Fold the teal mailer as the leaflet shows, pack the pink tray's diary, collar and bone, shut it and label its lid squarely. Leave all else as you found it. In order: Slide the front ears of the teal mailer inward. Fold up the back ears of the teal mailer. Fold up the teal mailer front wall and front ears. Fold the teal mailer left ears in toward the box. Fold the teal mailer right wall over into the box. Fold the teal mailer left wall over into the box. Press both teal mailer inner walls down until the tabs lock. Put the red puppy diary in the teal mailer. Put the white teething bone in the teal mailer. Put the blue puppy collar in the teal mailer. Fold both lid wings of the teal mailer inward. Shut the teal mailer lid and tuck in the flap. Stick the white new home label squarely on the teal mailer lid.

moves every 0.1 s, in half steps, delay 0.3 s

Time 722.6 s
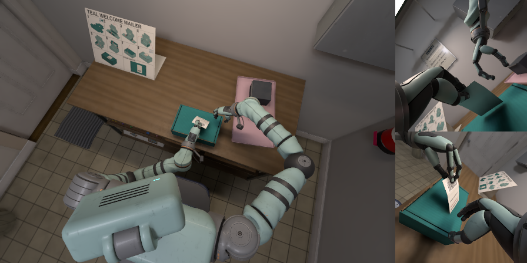C571 R532715338497600492412501547037t513515604i518564605m503564605e586655270 L505710329526559577481581444000t513467604i518459605m504457605e420725262

L505506518513484486500
L505506518512486488500
L502502510508492492500
hold
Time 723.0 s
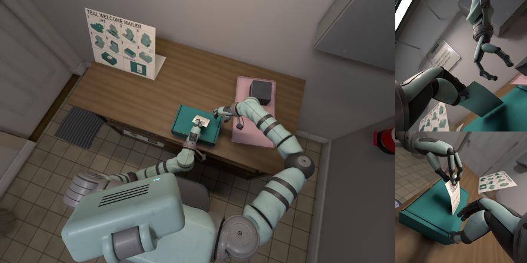C571 R532715338497600492412501547037t513515604i518564605m503564605e586655270 L506710331524554581490584447000t513467604i518459605m504457605e423725262

hold
hold
hold
L498508495
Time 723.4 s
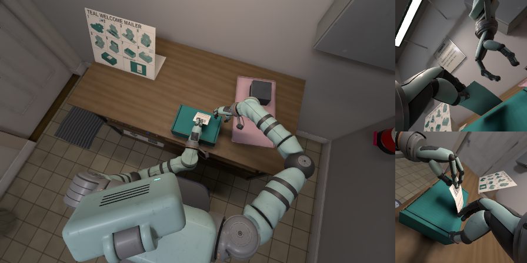C571 R532715338497600492412501547037t513515604i518564605m503564605e586654270 L506711333522549585496587451000t513467604i518459605m504457605e426725262

L495518491
L493524486
R494498499 L492524483
R470504504500496500500 L492526483
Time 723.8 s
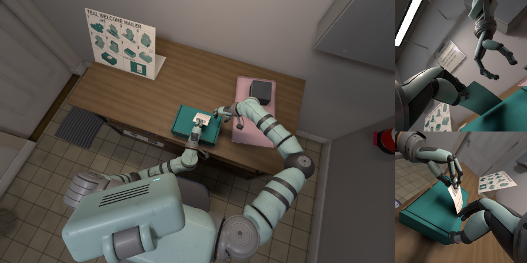C571 R532715338497600492412501547037t513515604i518564605m503564605e586654270 L506713333522549585496587451000t513467604i518459605m504457605e425725261

R443512510500494500500 L492526483
R431516513500494500500 L493526486
R428516514502492501500e456512535 L495526491
R429516512502492501500 L497528497
